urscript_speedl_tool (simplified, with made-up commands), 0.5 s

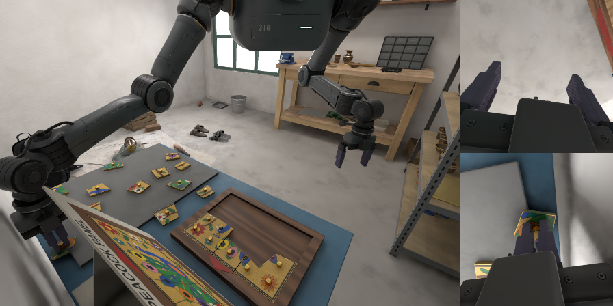R -425 464 361, 0 100 0, -61 0 -79, 11. L 465 444 705, 0 100 0, -99 0 -12, 94. Base. Camera 496, 0 49 87, 100 0 0

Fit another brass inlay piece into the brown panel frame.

right: speedl(in_tool([0.010, -0.044, -0.064, 0.01, 0.00, 0.23]), a=5)
right: rq_move(255)
left: speedl(in_tool([0.000, 0.000, 0.000, 0.00, 0.00, 0.00]), a=5)
left: rq_move(0)
set_base([0.000, 0.000, 0.000])
